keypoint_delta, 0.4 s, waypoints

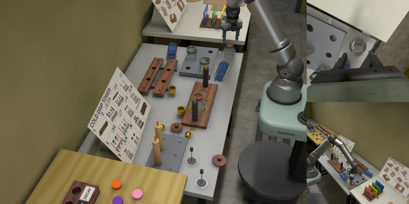R 361 1091 1705, 0 100 -1, 98 0 22, 67. Camera 1217, -6 67 74, 100 8 0

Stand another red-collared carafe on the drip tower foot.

R499539500500500501500500501
